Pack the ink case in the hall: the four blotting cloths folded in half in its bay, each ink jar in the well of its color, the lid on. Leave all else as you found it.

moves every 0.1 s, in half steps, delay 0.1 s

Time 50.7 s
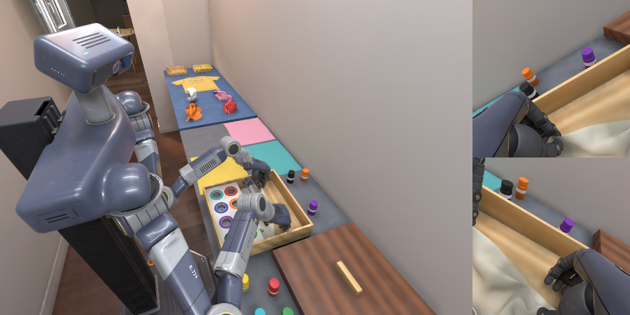C538 R530679369494598516595500532033t514523624i522571626m504570625r488570621l472571609e486636276 L523671409509598485406503467000t516464623i519450625m505456624r488456621l473451609e432649372

R494514499
R494512501t501501500i499499500
R496510501
R498508500
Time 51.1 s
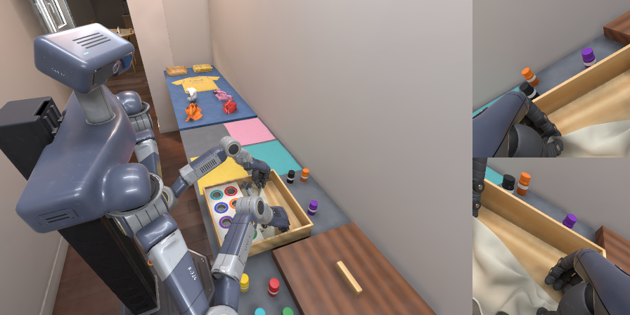C538 R529682369494598516595500532032t515523624i521570626m504571625r488571621l473573610e485638276 L523671409509598485406503467000t516464623i519450625m505456624r488456621l473451609e432649372

R498506500
R498504500
hold
hold
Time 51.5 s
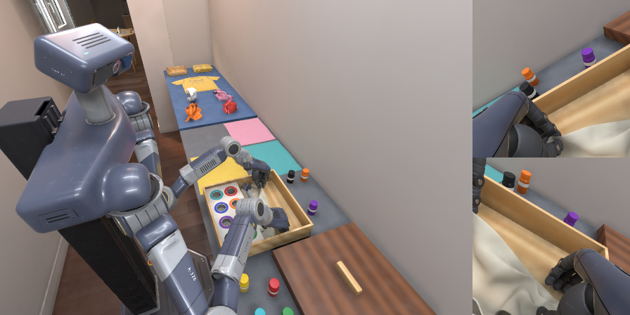C538 R529683369494598516595500532032t515524624i521570626m504571625r488571621l473573610e485639276 L523671409509598485406503467000t516464623i519450625m505456624r488456621l473451609e432649372

R498500502
R498504502
hold
hold
R498502500
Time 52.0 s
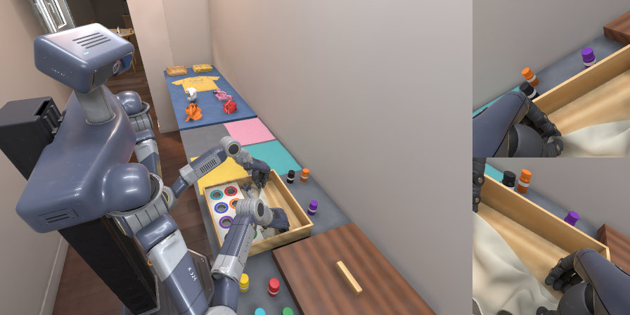C538 R529684369495598516595500532032t515524624i521570626m504570625r488571621l473573610e485639276 L523671409509598485406503467000t516464623i519450625m505456624r488456621l473451609e432649372

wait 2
R496502501
Rt500505500i500493499m500496500r500496500l500496500
hold
Rr500496500l500496500
Rt500504500i500496500m500496500r500496500l500495500
Rt500504500m500496501r500496500l500495500
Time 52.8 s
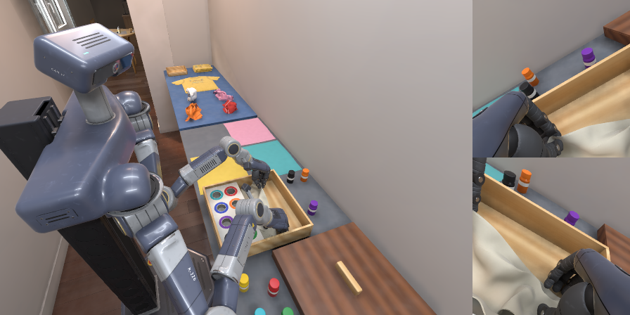C538 R529684369495599516595500532022t515528624i521564625m504567625r488567621l472569610e484639276 L523671409509598485406503467000t516464623i519450625m505456624r488456621l473451609e432649372

Rt500504500i500496501r500496500l500494500
Rt500504500i500496500m500496501r500496500l500494500
Rt500504500i500495500m500495500r500496500l500494500
Rt500504500i500494500m500495500r500496500l500494500
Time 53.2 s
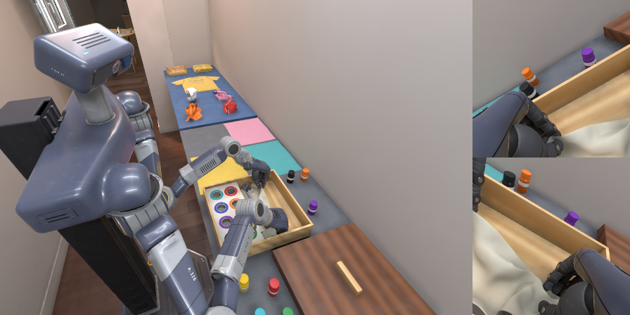C538 R529684369495599516595500532014t515532624i521560626m504564625r488562621l472562610e484639276 L523671409509598485406503467000t516464623i519450625m505456624r488456621l473451609e432649372

Rt500504500i500495500m500495500r500495500l500494499
Rt500504500i500494500m500495500r500495500l500494499
Rt499505500i500494499r500495500l500494500
Rt499505500i500493498m500495500r500495500l501495500
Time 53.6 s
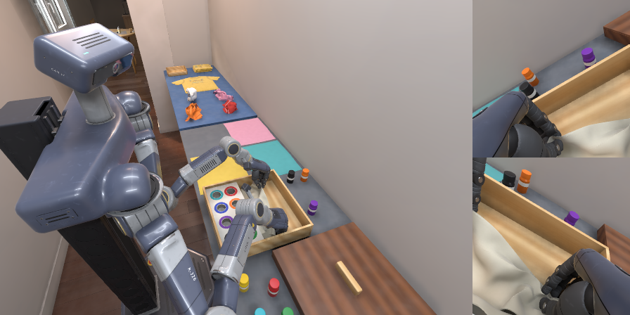C538 R529684369495599516595500532004t516537625i521554626m504558625r488557621l472555609e484639276 L523671409509598485406503467000t516464623i519450625m505456624r488456621l473451609e432649372

Rt499506499m500495500r500495500l501496500
Rt500503499m500494500r500495500
Ri500497499m500494499r500495500
Ri500499500m500493499
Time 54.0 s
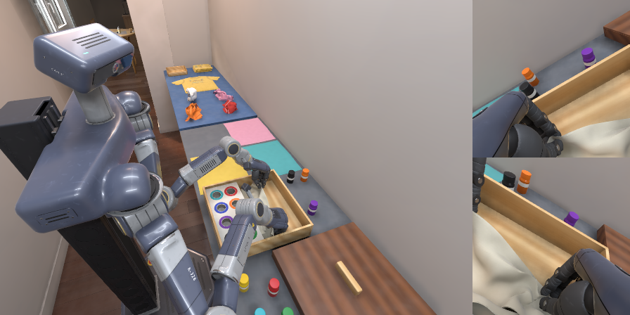C538 R530683369495598517595500532001t515536625i521551626m504554626r487550622l473549609e484639276 L523671409509598485406503467000t516464623i519450625m505456624r488456621l473451609e432649372

Rm500493499
Rt500505499i500498499m500499499
Rt501518494i499491496m501496497
Rt503532487i498484493m501492496
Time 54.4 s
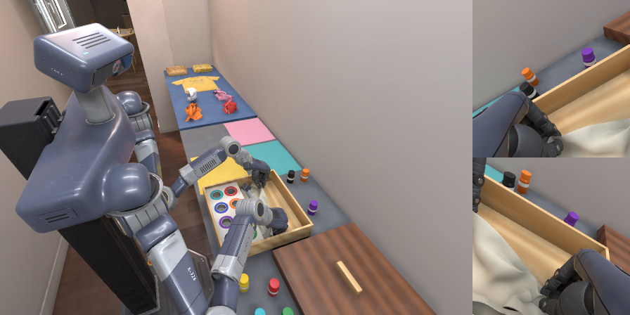C538 R529683369495598517595500532001t515536625i521551626m503551626r487547622l473549609e484639276 L523671409509598485406503467000t516464623i519450625m505456624r488456621l473451609e432649372

Rt505541478i497478489m501488494
hold
R498502500
Rt504537479i496477489
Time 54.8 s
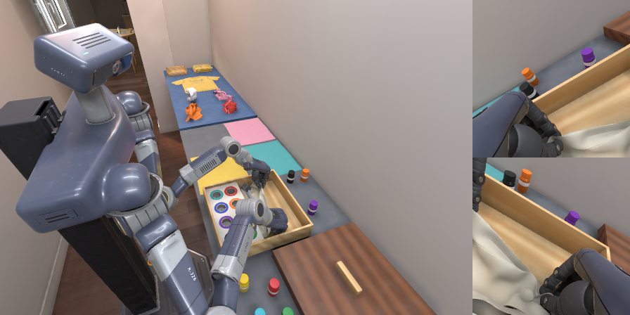C538 R529684369494598516595500532000t516541624i522552626m502548624r487547622l473549609e484639276 L523671409509598485406503467000t517464623i519450625m505456624r488456621l473451609e432649372

hold
Ri496476489
Rt505537479
Rt505538479
Ri496476488m503492496
hold
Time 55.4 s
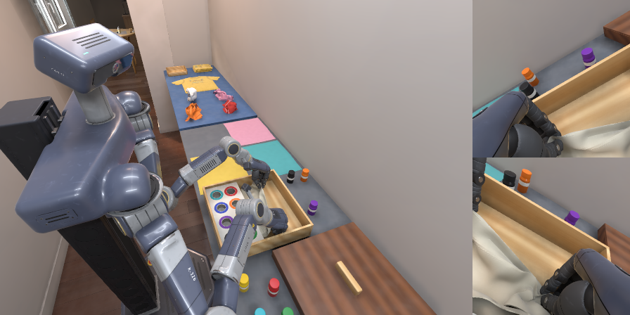C538 R529684369494598517595500532000t516541624i522552626m502548624r488547622l473549609e484639276 L523671409509598485406503467000t516464623i519450625m505456624r488456621l473451609e432649372

R498500500m502491495
R498498500
R498494500
R500490502t504536481i496476489m502491496
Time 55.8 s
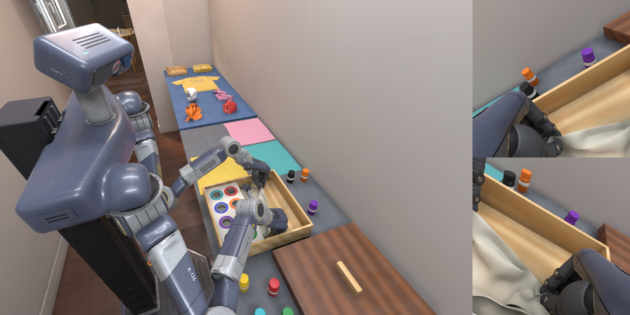C538 R529684369494598516595500532000t516542624i523553626m503548624r488547622l473549609e484639276 L523671409509598485406503467000t516464623i519450625m505456624r488456621l473451609e432649372

R500488502t502528487i497480491m502494497
R503484504t501520492i497485494m502496498
R507480505t501519492m501496498
R509476507
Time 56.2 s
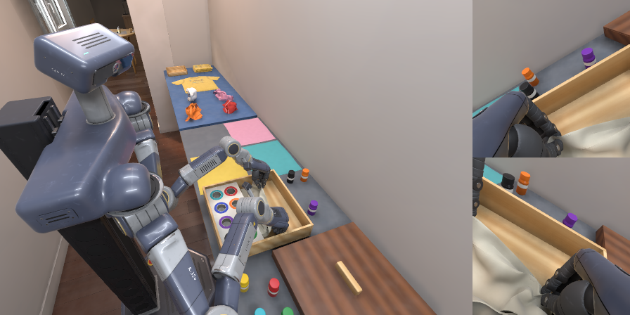C538 R530681369494598516595500532000t516541625i520553626m504548625r488547622l473549609e485638277 L523671409509598485406503467000t516464623i519450625m505456624r488456621l473451609e432649372

R507480505e514484502
R502488502
hold
R498498502
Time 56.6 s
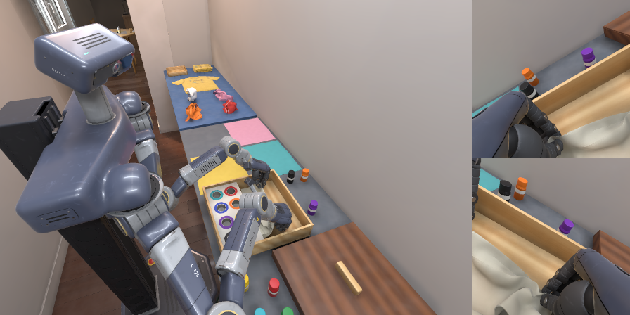C538 R532678370494598516595500532000t516541625i519554626m504548625r488547622l473549609e488635277 L523671409509598485406503467000t516464623i519450625m505456624r488456621l473451609e432649372

hold
R498492502 L496498503
R500480502500500498500 L496494503
R504462501 L496486501
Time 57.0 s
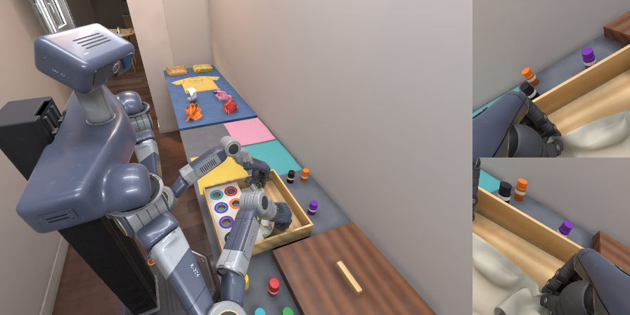C538 R532677370494598516595500532000t516541625i519554626m504548625r488547622l473549609e488635277 L523671410509598485406503467000t516464623i519450625m505456624r488456621l473451609e432649372

R505446503502500498500 L496476501
R505436505502500498500e520466501 L496466503
R503432504e523460503 L496454503
R502432502500500498500e519462503 L496446501
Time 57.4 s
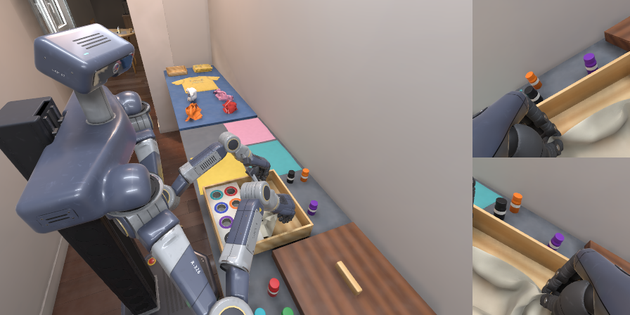C538 R534665371496598517595498532000t516541625i519554626m504548625r488547622l473549609e491630278 L523665410509598485406503467000t516464623i519450625m505456624r488456621l473451609e434647371

R502434502e517466504 L496438503
R500436502500500498500e517466506 L496432503
R500438502e514470502 L496432503
R500438502e515466506 L496432503
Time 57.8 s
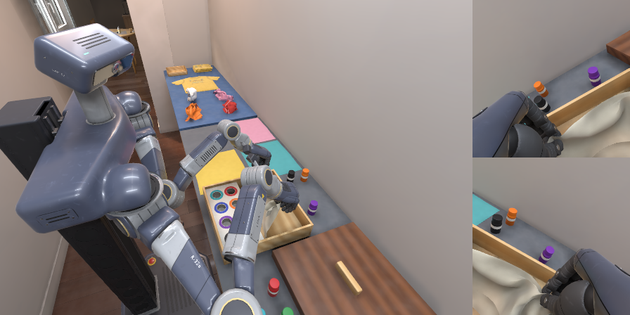C538 R535649371497598517595497532000t516541625i519554626m504548625r488547622l473549609e496620279 L522650410509598485406503467000t516464623i519450625m505456624r488456621l473451609e441638369

R500436502e515462506 L496432501
R498432502e513462504 L496432501
R498432500e511460505 L496432503
R498432500e511462506 L496432501
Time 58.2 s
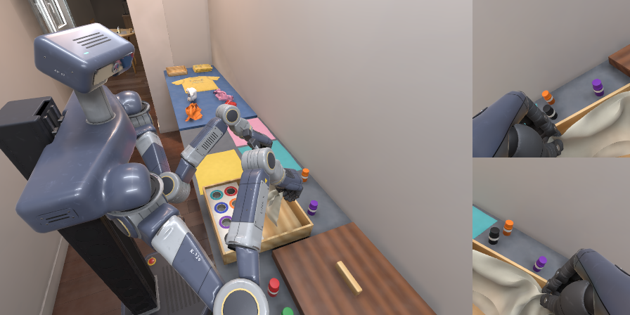C538 R535636371497598517595497532000t516541625i519554626m504548625r488547622l473549609e498614280 L522637410509598485406503467000t516464623i519450625m505456624r488456621l473451609e444631368

R498432500e512464510 L496432503
R498438502e509464507 L496438503
R498452502 L496452501
R498468500 L496468501
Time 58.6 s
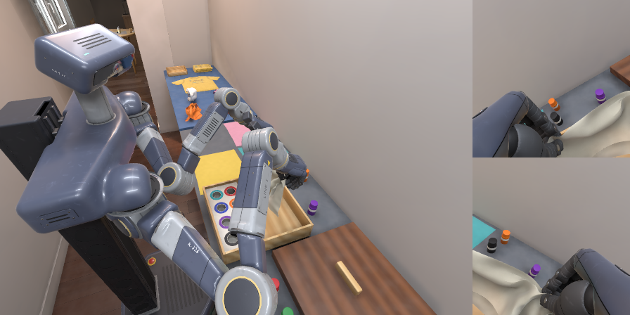C538 R535623371497598517595497532000t516541625i519554626m504548625r488547622l473549609e501605282 L522623410509598485406503467000t516464623i519450625m505456624r488456621l473451609e449621368

hold
R498496500
hold
R496498503502500498500
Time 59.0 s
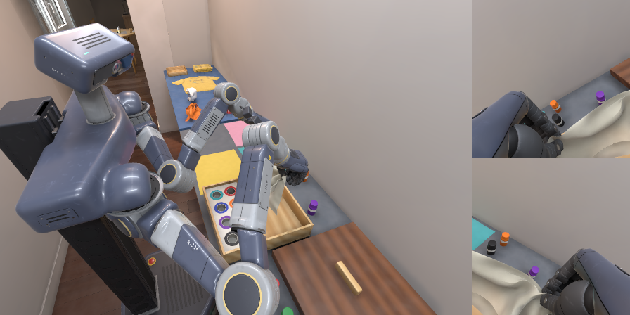C538 R535620371497599517595497532000t516541625i519554626m504548625r488547622l473549609e501603282 L522620410509598485406503467000t516464623i519450625m505456624r488456621l473451609e451619368

hold
R496498501500500500500
hold
hold
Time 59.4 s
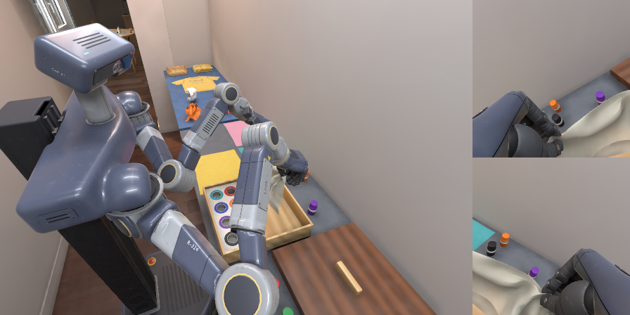C538 R535620371498598518595497532000t516541625i519554626m504548625r488547622l473549609e501603282 L522620410509598485406503467000t516464623i519450625m505456624r488456621l473451609e450619368

hold
hold
B500501500
B498505500
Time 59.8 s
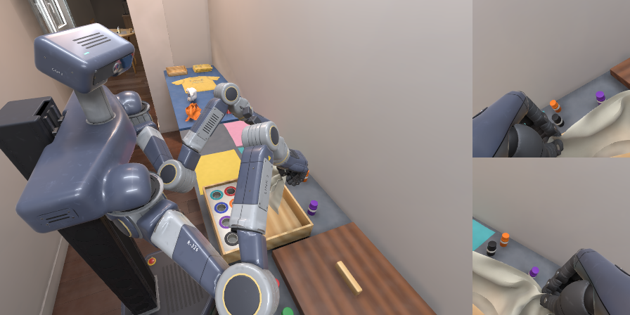C538 R535620371498598518595497532000t516541625i519554626m504548625r488547622l473549609e501603282 L522620410509598485406503467000t516464623i519450625m505456624r488456621l473451609e450619368

B496512500
R495498505 B494520500
L493496507 B492528500
B489535500
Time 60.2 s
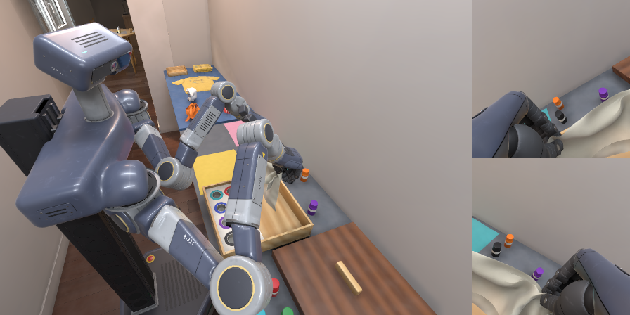C538 R531620375498598518595497532000t516541625i519554626m504548625r488547622l473549609e498603286 L518620415509599485406503467000t516464623i519450625m505456624r488456621l473451609e447619372

B487541500
B485546500
B484552501
B482556501
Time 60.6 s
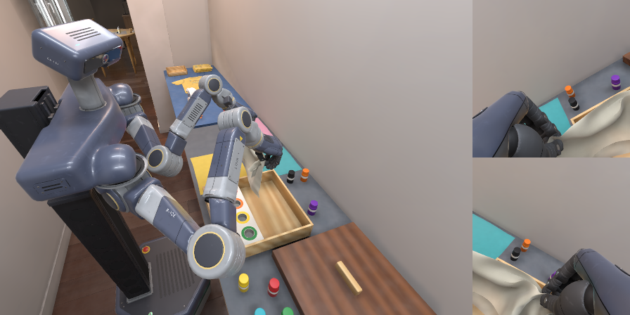C538 R519620391498598518595497532000t516541625i519554626m504548625r488547622l473549609e487603301 L505620431509598485406503467000t516464623i519450625m505456624r488456621l473451609e436619387

B481560500
B480563500
B480566500
B479567500
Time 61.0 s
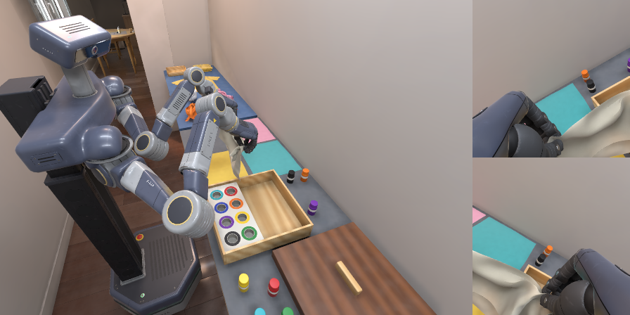C538 R501620414498598518595497532000t516541625i519554626m504548625r488547622l473549609e470603322 L488620453509598485406503467000t516464623i519450625m505456624r488456621l473451609e419619408

B479567500
B479567501
B480565501
B480563500
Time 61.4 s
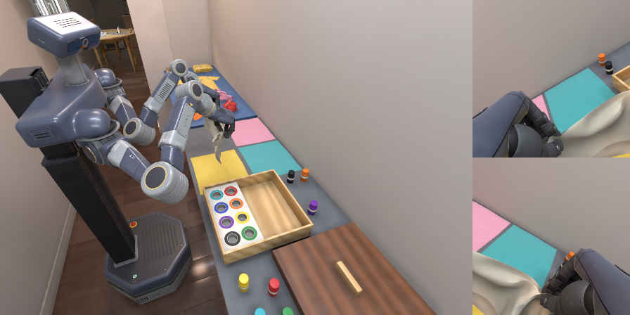C538 R482620438498598518595497532000t516541625i519554626m504548625r488547622l473549609e450603346 L468620477509598485406503467000t516464623i519450625m505456624r488456621l473451609e400619432

B481560500
B483556500
B484551500
B486546500
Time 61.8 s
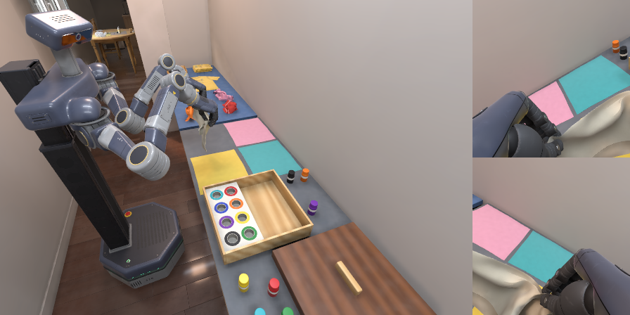C538 R463620461498598517595497532000t516541625i519554626m504548625r488547622l473549609e430603372 L450620501509598485406503467000t516464623i519450625m505456624r488456621l473451609e379619459

B488540501
B490533500
B491526500
B494519500
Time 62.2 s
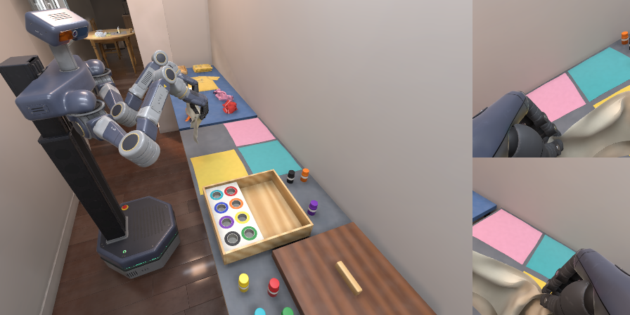C538 R454620473498598517595497532000t516541625i519554626m504548625r488547622l473549609e422603383 L441620513509598485406503467000t516464623i519450625m505456624r488456621l473451609e371619469

B496512500
hold
hold
hold
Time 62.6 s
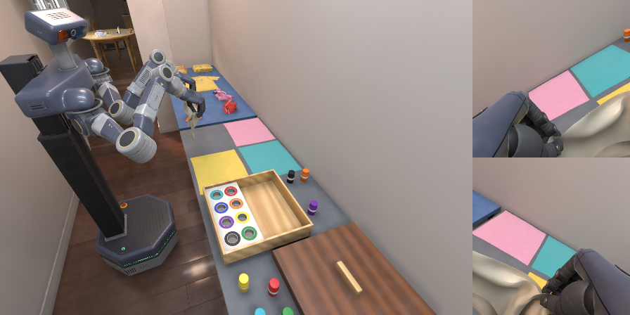C538 R451620476498598517595497532000t516541625i519554626m504548625r488547622l473549609e418603387 L438620516509598485406503467000t516464623i519450625m505456624r488456621l473451609e367619474

hold
hold
hold
hold
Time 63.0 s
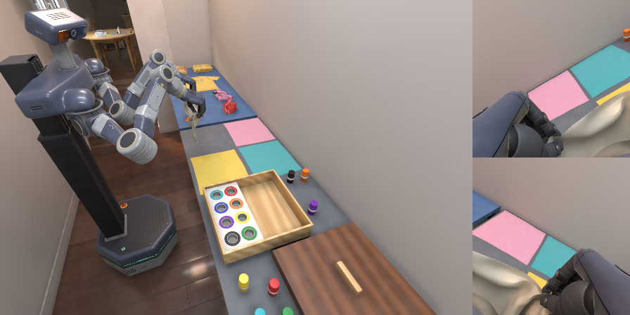C538 R452620476498598518595497532000t516541625i519554626m504548625r488547622l473549609e418603387 L438620515509598485406503467000t516464623i519450625m505456624r488456621l473451609e367619473

hold
hold
hold
R487502508 L485504508
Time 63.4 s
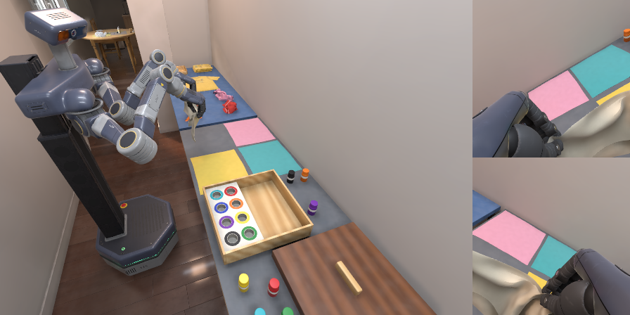C538 R452620476498598518595497532000t516541625i519554626m504548625r488547622l473549609e418603387 L438620515509598485406503467000t516464623i519450625m505456624r488456621l473451609e367619473

R474506516 L472510516
R459512522 L461518522
R451516527 L451526527
R449520527 L447532528
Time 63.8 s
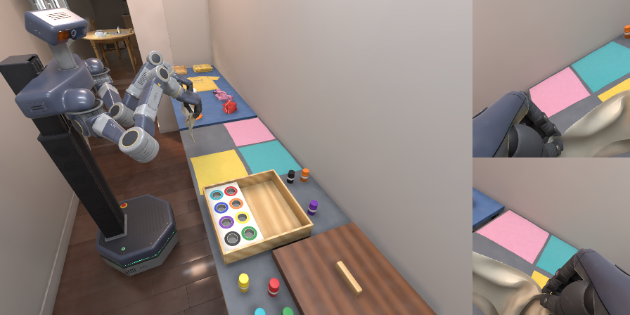C538 R444623480498598518595496532000t516541625i519554626m504548625r488547622l473549609e420603390 L431624520509598485406503467000t516464623i519450625m505456624r488456621l473451609e365622473

R449524527 L449534527500502500500
R451526525e511494521 L451538523
R453528523 L451542521
R454528521 L452544519e479528497
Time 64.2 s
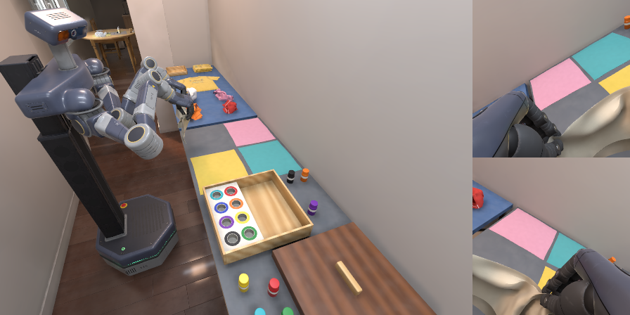C538 R435628485498598517595496532000t516541625i519554626m504548625r488547622l473549609e422603393 L422632524509598485405504468000t516464623i519450625m505456624r488456621l473451609e363627473

R456530518 L456546518e477528497
R458532516 L460548516
R462534514 L462550514
R465536511 L465554509
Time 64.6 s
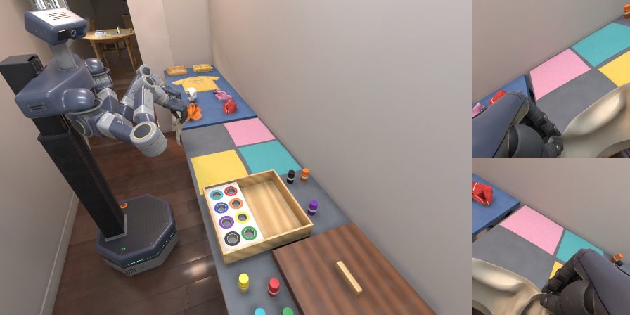C538 R426635489498598518595496532000t516541625i519554626m504548625r488547622l473549609e424604397 L413642528509598485406504467000t516464623i519450625m505456624r488456621l473451609e358635472

R473540510 L471558508
R493542509 L489558510e466534503
R514544512 L512554510
R535540515e497518496 L528546512
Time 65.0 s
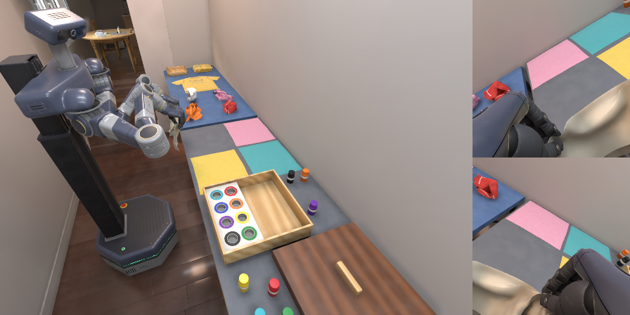C538 R423644491498598518595496532000t516541625i519554626m504548625r488547622l473549609e425608401 L409655530509598485406503467000t517464623i519450625m505456624r488456621l473451609e350644473

R545536520t501521492i500483494e498514502 L537538515t501484494i500514494
R550532521t502525489i500481492m500494497e499516506 L539528517t500486495i500513495
R550528521t502529487i500479492e499516508 L539522519t501484494i501514494
R552526521t502532484i500478490m501493496e501512510 L537518517t501481492i501516493m500503498
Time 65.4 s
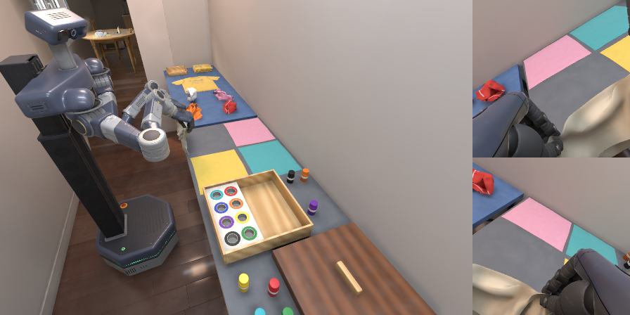C538 R434653495497598517595497532000t517540625i521553626m503547625r488547622l473549609e425612401 L417663533508598484405503468000t517463623i519450625m505456624r488456621l473451609e351646476

R554524523t502536481i496477489m502492495 L539514517t499486495i498513495m500502499
R554522523t503539479i495475488 L541512516i495511495
R554522523m500490495 L539512519
R552526523t501535481i496475488m498491495 L539516519
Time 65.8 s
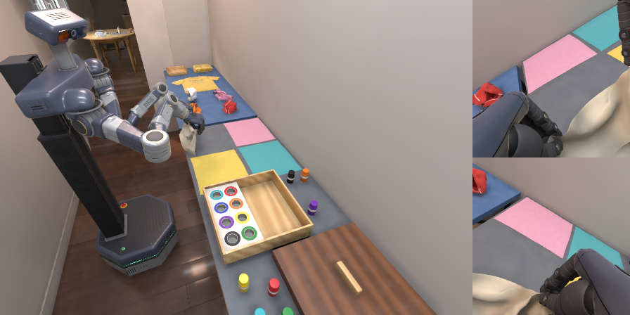C538 R448659500497598517595497532000t519542625i523554627m508549625r488547622l473549609e426615404 L428667537508598484405503467000t517463623i522450625m504456624r488456621l473451609e358646481

R550528523t501536480m497490494e505512521 L539518517
R550530521t501538479i495473488e505510523 L539520517
R548532521e505514523 L537522517
R548536521t503537479e506516525 L537524517
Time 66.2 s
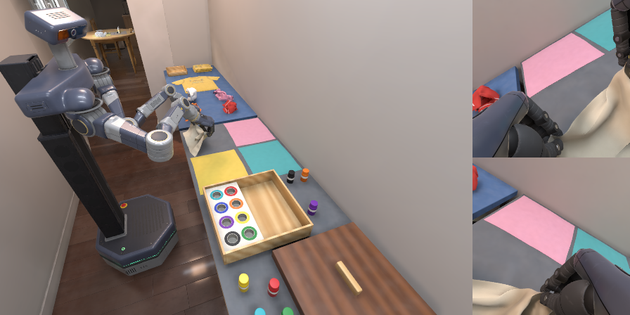C538 R458665504497598517595497532000t517542625i522554627m503546624r488547622l473549609e427617407 L436671540508598485405503467000t517463623i522450625m504456624r488456621l473451609e361646484

R545538520e504518526 L537524517
R545538518e504516528 L537526517
R545538518e504516530 L535528515t500485494i497513494m500503498
R543540518e502520530 L535528515t500486495i497512495
